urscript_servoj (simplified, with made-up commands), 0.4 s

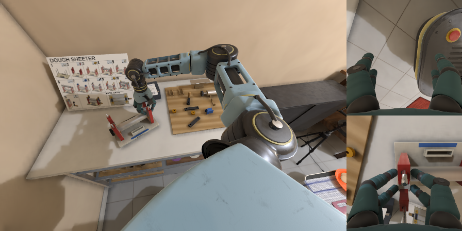R joints 95 51 -102 97 -87 81 142, 497 -237 895, 0 0 -100, 12 99 0, 23, tips 19 -20 131, 19 20 131, -19 19 131, -19 -20 131. L joints -14 22 -45 43 -163 19 -57, 92 290 374, 0 0 -100, 0 -100 0, 112, tips 19 66 131, 19 -66 131, -19 -66 131, -19 66 131. Torso joints 660. Base. Head -44 52. Camera 106 -53 1354, 44 -43 -78, -70 -72 0
right: servoj([1.6620, 0.8846, -1.7876, 1.6845, -1.5268, 1.4201, 2.4861])
right: rq_move(203)
right: set_thumb([0.019, -0.020, 0.131])
right: set_index([0.019, 0.020, 0.131])
right: set_middle([-0.019, 0.019, 0.131])
right: set_ring([-0.019, -0.020, 0.131])
left: servoj([-0.2367, 0.3894, -0.7892, 0.7535, -2.8456, 0.3256, -0.9965])
left: rq_move(0)
left: set_thumb([0.019, 0.066, 0.131])
left: set_index([0.019, -0.066, 0.131])
left: set_middle([-0.019, -0.066, 0.131])
left: set_ring([-0.019, 0.066, 0.131])
set_torso([0.660])
set_base([0.000, 0.000, 0.0000])
set_head([-0.7737, 0.8990])

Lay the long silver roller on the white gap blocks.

right: servoj([1.8040, 0.9015, -1.7562, 1.6884, -1.4257, 1.5618, 2.4505])
right: rq_move(181)
right: set_thumb([0.019, -0.025, 0.131])
right: set_index([0.019, 0.025, 0.131])
right: set_middle([-0.019, 0.024, 0.131])
right: set_ring([-0.019, -0.025, 0.131])
left: servoj([-0.2357, 0.3875, -0.7887, 0.7492, -2.8452, 0.3232, -0.9983])
